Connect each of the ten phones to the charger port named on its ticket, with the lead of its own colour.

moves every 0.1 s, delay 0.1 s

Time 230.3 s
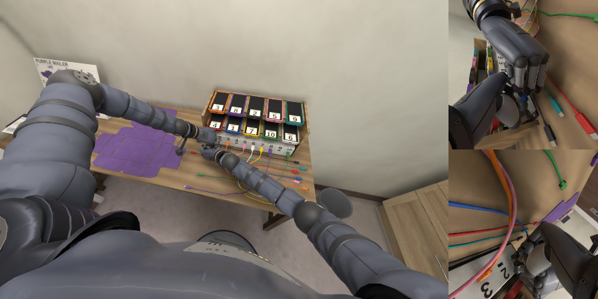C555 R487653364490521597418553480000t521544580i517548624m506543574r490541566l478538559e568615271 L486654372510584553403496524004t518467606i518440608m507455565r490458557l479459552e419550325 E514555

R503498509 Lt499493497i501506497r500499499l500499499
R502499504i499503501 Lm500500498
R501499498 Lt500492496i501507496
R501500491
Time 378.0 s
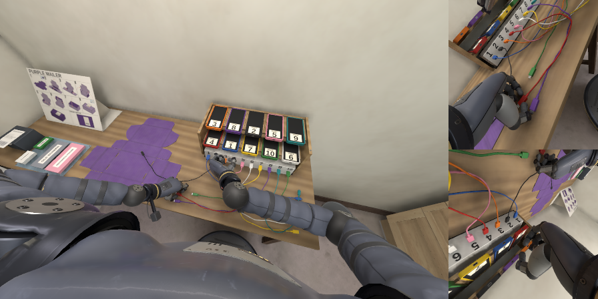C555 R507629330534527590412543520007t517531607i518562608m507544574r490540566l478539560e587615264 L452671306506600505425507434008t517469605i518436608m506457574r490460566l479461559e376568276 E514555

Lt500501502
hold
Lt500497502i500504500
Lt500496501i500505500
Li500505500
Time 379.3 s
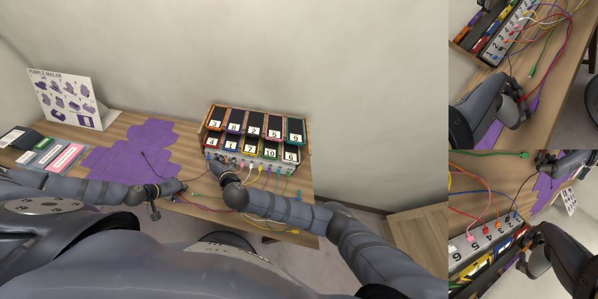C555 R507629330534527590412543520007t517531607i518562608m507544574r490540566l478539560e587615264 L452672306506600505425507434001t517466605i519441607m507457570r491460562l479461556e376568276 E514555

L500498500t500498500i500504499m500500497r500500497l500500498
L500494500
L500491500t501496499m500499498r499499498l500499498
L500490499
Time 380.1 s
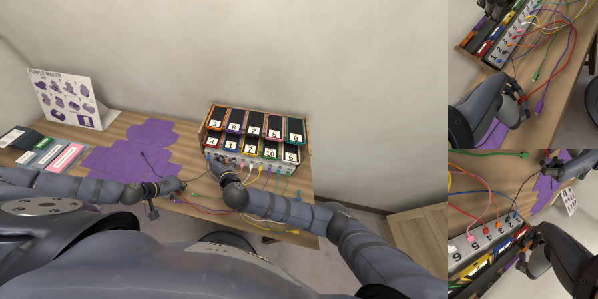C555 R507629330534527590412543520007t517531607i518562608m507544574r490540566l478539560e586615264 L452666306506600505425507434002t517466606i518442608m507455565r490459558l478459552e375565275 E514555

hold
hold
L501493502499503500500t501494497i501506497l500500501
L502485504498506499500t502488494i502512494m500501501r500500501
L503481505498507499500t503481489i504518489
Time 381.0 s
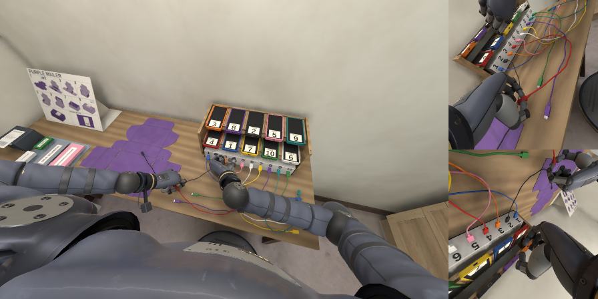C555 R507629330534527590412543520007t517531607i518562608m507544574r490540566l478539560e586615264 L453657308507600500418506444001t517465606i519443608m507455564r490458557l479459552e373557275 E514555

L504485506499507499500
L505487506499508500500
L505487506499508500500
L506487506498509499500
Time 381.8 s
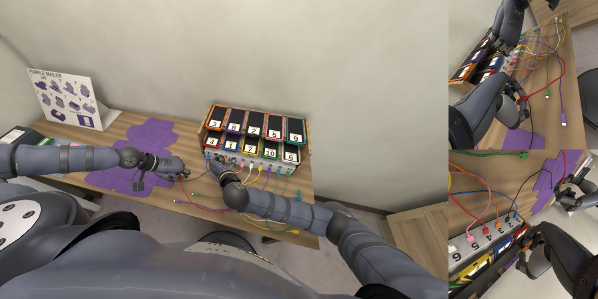C555 R507629330534527590412543520007t517531607i518562608m507544574r490540566l478539560e587615264 L459644315508600494405506469001t516465606i519442609m507455563r490457556l478458551e375554279 E514555

L520491521500519499500
L521493520500519500500
L521493521500518500500
R499501500 L522494521500518500500
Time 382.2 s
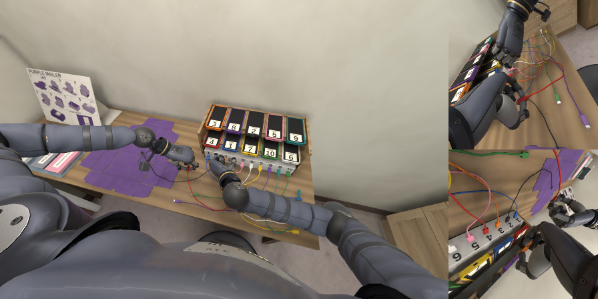C555 R507629330534527590412543520007t517531607i518562608m507544574r490540566l478539560e586615264 L467640323506599491400506496001t516465606i519442609m507455563r490457556l478458551e382556293 E514555

R493502499 L525500522500518500500
R484503499 L527506523500516500500
R474505500 L525510524500512500500
R468507502e470504507 L521512524501508500500
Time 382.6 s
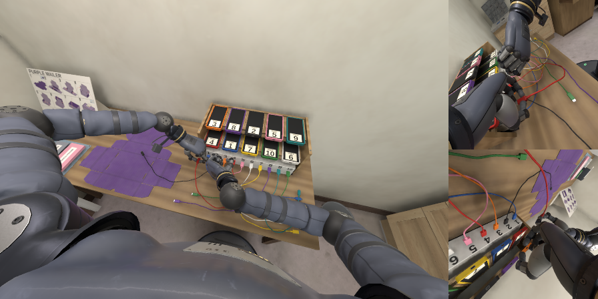C555 R503630330534527590412543520007t517531607i518562608m507544574r490540566l478539560e583616264 L477640333504599490403506522001t516465606i519442609m507455563r490457556l478458551e394560307 E514555

R469511505e471502507 L514511522
R473513509e475501506 L508509520500501500500
R480514512e480500505 L505506518t505479486
R486513513500500501500 L504505515
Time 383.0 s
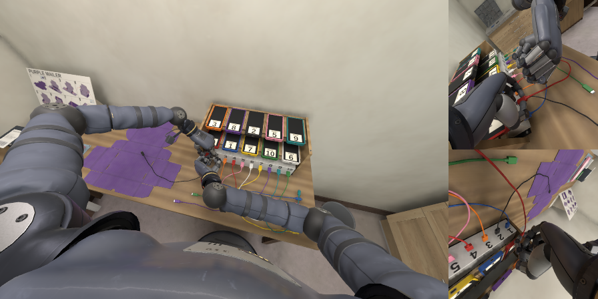C555 R491634332534526590412543521007t517531607i518562608m507544574r490540566l478539560e571617267 L484644342503599489404506529001t516465606i519442609m507455563r490457556l478458551e404564314 E514555

R490511512 L502502509501500500500
R492508509
R495504505 L500500500
R498501502500500500500
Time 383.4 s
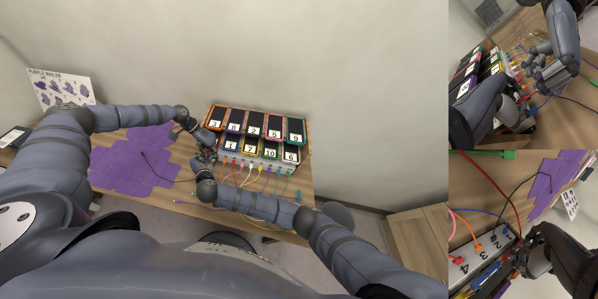C555 R486639337534527590412542521007t517531607i518562608m507544574r490540566l478539560e566617268 L485646346503599490405506529001t517465606i519442609m507455563r490457556l478458551e407566316 E514555

R501500500
hold
hold
L501500503500499500500
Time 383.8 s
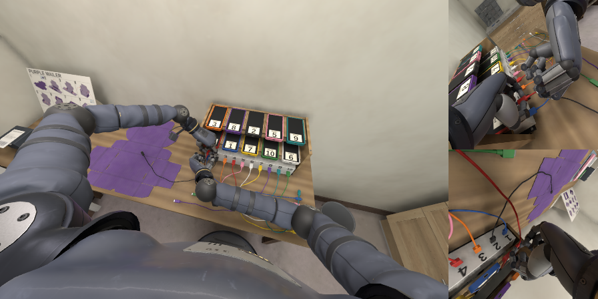C555 R486639338534527590412542521007t517531607i518562608m507544574r490540566l478539560e565617268 L485646346503599490405506529001t517465606i519442609m507455563r490457556l478458551e407566316 E514555

R500500501 L502500505500498500500
R499501506 L502500506
R499502511 L502500506e504497503
R499503512e498494509 L501500505
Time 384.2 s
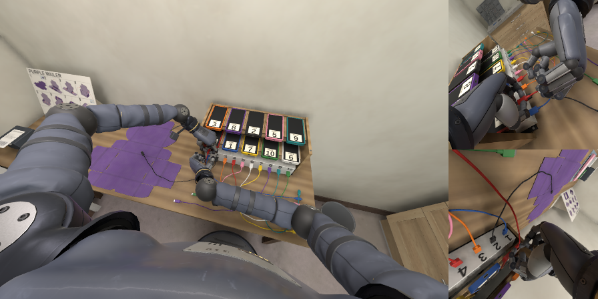C555 R486640338534527590412542521007t517531607i518562608m507544574r490540566l478539560e565616269 L486646348503599490404506527001t517465606i519442609m507455563r490457556l478458551e408566317 E514555

R498504512e499492512 L501499504
R499505512e499491512 L501500503
R500505512e500492510 L501500503
R501505510 L501500503
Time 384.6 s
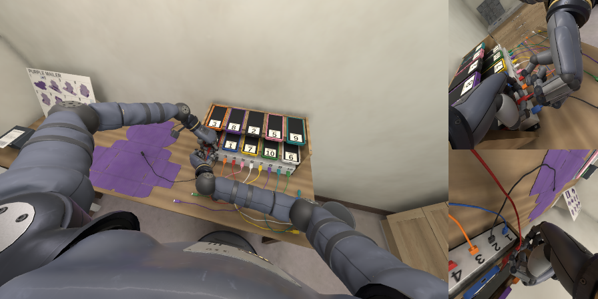C555 R485641344534527590412542521007t517531607i518562608m507544574r490540566l478539560e564613273 L486646350503599490404506527001t517465606i519442609m507455563r490457556l478458551e410565318 E514555

R502505509 L501500503
R503503508 L500500503
R502502507 L500500503
R501501505 L500500504
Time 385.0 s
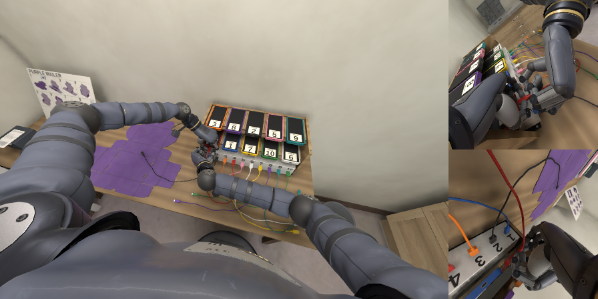C555 R485643348534527590412542521007t517531607i518562608m507544574r490540566l478539560e564612275 L486646351503599490404506528001t519465606i519443609m507455563r490457556l478458551e410566318 E514555

R501501504 L500500505
hold
hold
hold
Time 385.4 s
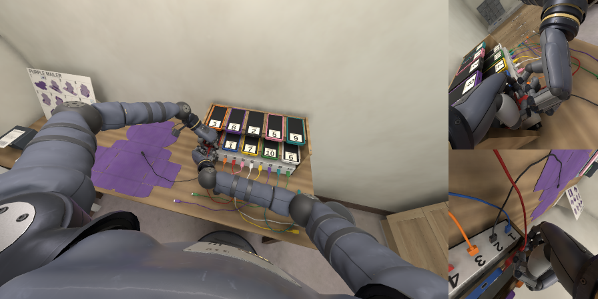C555 R486644350534527590412542521007t517531607i518562608m507544574r490540566l478539560e564612276 L486646352503599490404506528001t520465606i519443609m507455563r490457556l478458551e411566319 E514555

Rt500505500i500495501
hold
Ri500495500
Rt500502500i500500499
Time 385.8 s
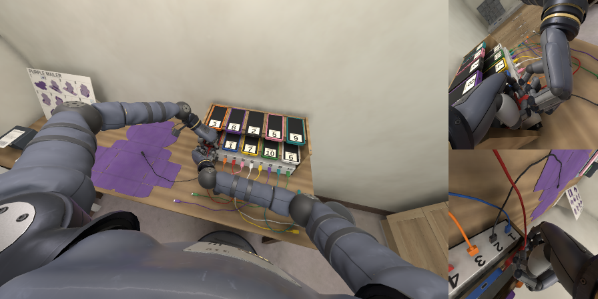C555 R486644350534527590412542521001t517535607i518559609m507544574r490540566l478539560e564612276 L486646352503599490404506528001t520465606i519442609m507455563r490457556l478458551e411566319 E514555

Rt501502497i501494496r500500499l501500499
Rt502510493i503486492m500500497r500500497l501500497
Rt503517488i505480487
Rt503517489i505480486m500500497r500500497l500500497
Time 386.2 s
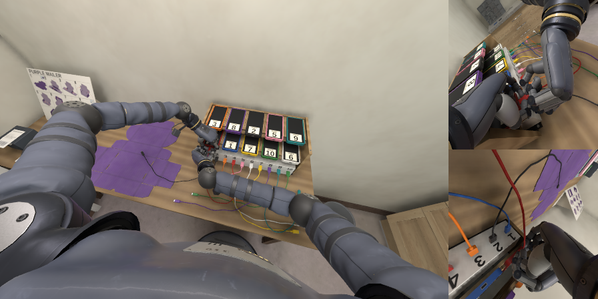C555 R485644350534527590412542521000t518539604i519557608m507544572r490540564l479539558e564612275 L487646352504599490404506528001t520464606i518442609m507455563r490457556l478458551e411566319 E514555

Rt502515491i504480487m500500497r500500497l500500498
Rm500500497r500500497l501500498
Rt502514491i504480486m500500497r500500497l501501498
Rt503514491i505479485m500500497r500501497l500501498
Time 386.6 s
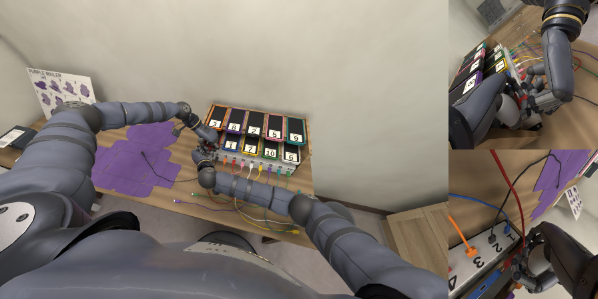C555 R485644350534527590412542521000t517543603i519555608m507544569r490540561l479540555e564612275 L487646352504599490404506528001t520464606i518442609m507455563r490457556l478458551e411566318 E514555

Rt503515491m500500497l500500498
Rt503515490i505479485m500500497r500501498l500500498
Ri505478484m500500497r500501498l500501498
R501500500500500500500t503515490m500501498 L501500500
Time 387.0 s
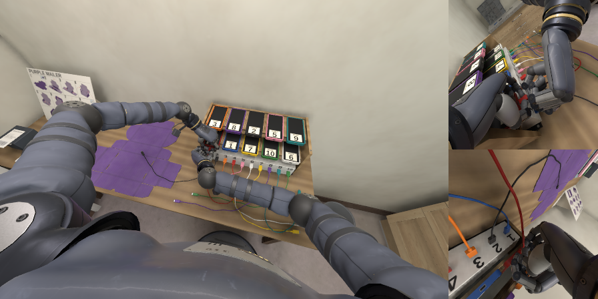C555 R485644350534527590412542520000t517544604i519555609m507544564r490541558l479540552e564612275 L487646352504599490404506527001t520464606i518442609m507455563r490457556l478458551e411566319 E514555

Rr500501499
Rr499501499l500501499
Rt503516489r499501499
hold
R503499501t504516489r500501500
R506498502501501499500i505478483
R507498504
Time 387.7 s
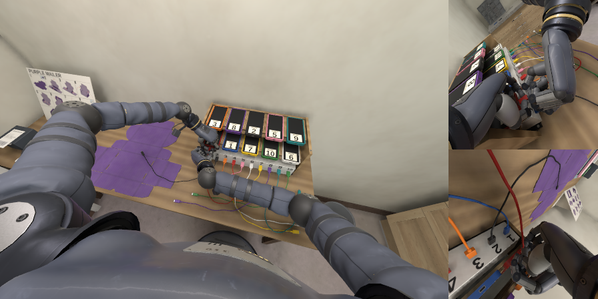C555 R485644349533527590411542520000t517543604i519554609m507545563r490543556l478542551e564612275 L487646352504599490404506527001t520464606i519442609m507455563r490457556l478458551e411566318 E514555

R507499506
R508499507
R508499509
R509499510 Lt500479486i505521485
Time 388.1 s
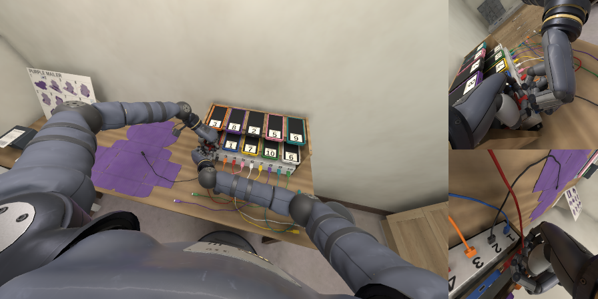C555 R485644350533527591411542520000t517543604i519554609m507545563r490543556l478542551e564611276 L487645352504599490404506527001t520464606i518442609m507455563r490457556l478458551e411566319 E514555

R510500510
R511500511
R512500512i505478483
R513500513
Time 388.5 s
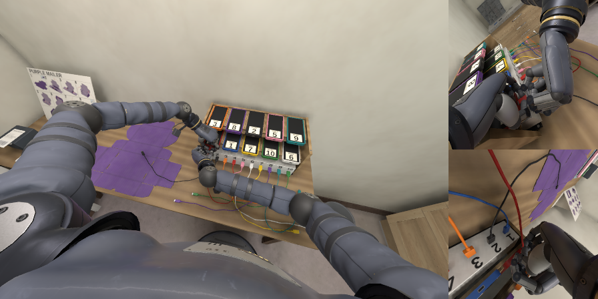C555 R485643351532527591411542519000t518544603i519554609m507545563r490543556l478542551e565611276 L487645352504599490404506527001t519464607i518442609m507455563r490457556l478458551e412566319 E514555

R514501514
R515501515
R516501516
R516501516i505478484
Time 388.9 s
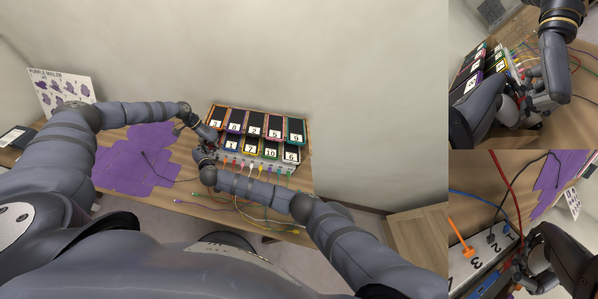C555 R485644352532527591411541519000t519544602i519554608m507545563r490543556l478542551e565611277 L487645352504599491404506527001t517464606i518442610m507455563r490457556l478458551e412566319 E514555

Rt502514492 Li505522483
hold
hold
hold
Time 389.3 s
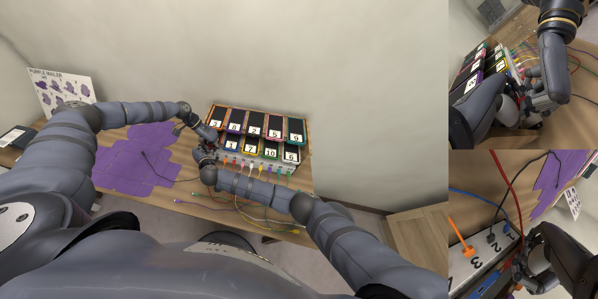C555 R486644352532527591411541519000t518544602i519555608m507545563r490543556l478542551e565611277 L487645353504599491404506527001t517464606i518442610m507455563r490457556l478458551e412566319 E514555

hold
hold
hold
hold
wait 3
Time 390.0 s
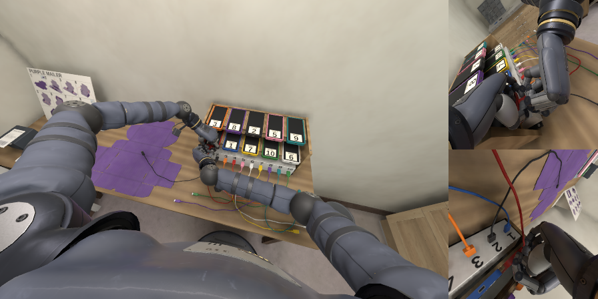C555 R486644352532527591411541519000t518545600i519555609m507545563r490543556l478542551e565611277 L487645353504600491404506527001t516464606i518442610m507455563r490457556l478458551e412566319 E514555

hold
Lt502489494i502512492
Lt501500500i500501500
Lt500502500i500499500
Lt501503500i500497500
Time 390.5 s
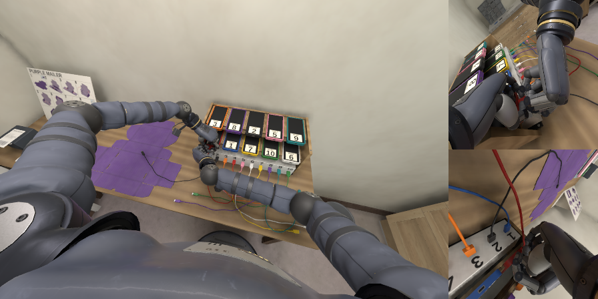C555 R486644353532527591411541519000t518547599i519555609m507545563r490543556l478542551e565611277 L487645353504599491404506527001t515464606i518441610m507455563r490457556l478458551e412566319 E514555

Rt502509498 Lt501504501i500496499
Rt502509498 Lt502509502i500492499m500501503r500501502l500501501
Lt503511501i499493499m500501506r500500504l501502505
Lt504511501i499497499m500502507r500501504l500501503
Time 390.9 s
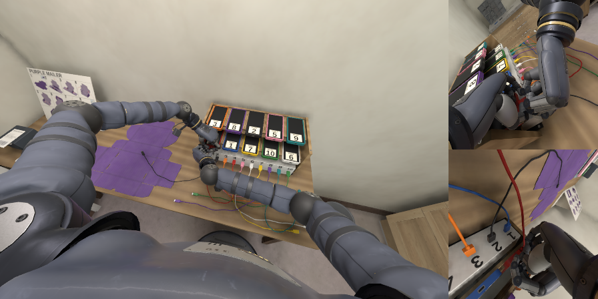C555 R486644353532527591411541519000t518549598i519555608m507545563r490543556l478542551e565611277 L488645352504600491404506527008t514468606i518435609m507456565r490457557l478459552e412566319 E514555

Lt505510500m500500506l501502503
Lt506510500m500500505r500503504l501502503
Lt506509500r500502504
R515501512 Lt507509500i500500499l500500502
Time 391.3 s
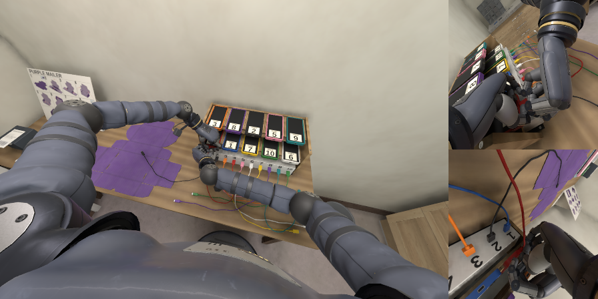C555 R485643353532527591411541519000t518549598i519555608m507545563r490543556l478542551e564611277 L488645352503600491404506527013t515473606i517433608m507456573r490460563l479461557e412565319 E514555

R516502512 Lt507508500r500500502l500500502
Lr500500502
Rt501502503 Lt503502500l500500501
R517501508t501502503i505480484 Lt502501500
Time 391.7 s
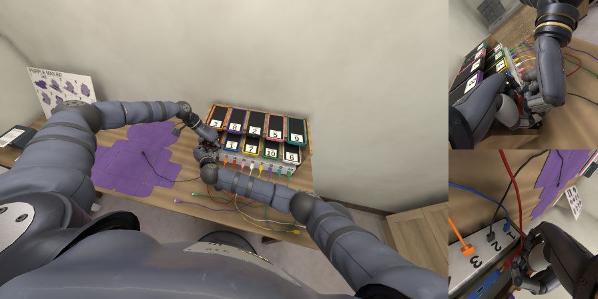C555 R487644353532527591411542520000t519556594i519551607m507545563r490543556l478542551e566610277 L488645352504599491404506527019t520479605i517433607m507456574r490460566l479462559e413565319 E514555

R516501507 Lt501500500
Lt501499501
Ri505480485 Lt500498500
Lt500498500
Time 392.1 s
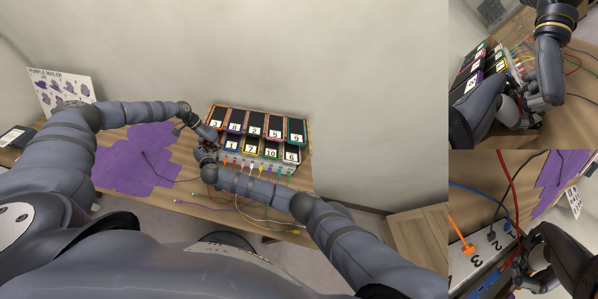C555 R487644353533527591411542520000t520557594i519551607m507545563r490543556l478542551e566610277 L487645352504599490404506527018t520478605i517433607m507456574r490460566l479461559e412565319 E514555

Lt499498500
Lt499498501
R513501506 Lt499498501
R511500502 Lt499498501i500501500
